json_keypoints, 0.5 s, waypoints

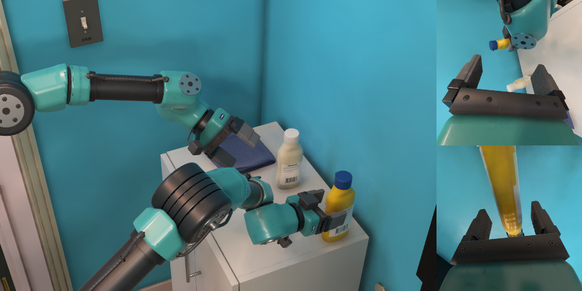R 796 -441 118, 89 -40 -21, 41 91 -1, 76. L 698 -248 271, 20 -81 -55, -13 53 -84, 94. Camera -255 -882 1261, 62 45 -65, 58 -81 -1
{"right": {"points": [689.0, -392.9, 143.0, 776.6, -484.5, 118.2, 815.5, -397.3, 117.6]}, "left": {"points": [674.6, -150.6, 336.2, 690.9, -218.2, 223.1, 706.0, -278.4, 318.3]}}

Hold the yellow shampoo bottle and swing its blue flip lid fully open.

{"right": {"points": [717.5, -406.2, 139.7, 813.3, -479.4, 114.8, 835.8, -429.2, 114.5]}, "left": {"points": [674.5, -150.6, 336.3, 691.0, -218.2, 223.2, 706.0, -278.3, 318.4]}}
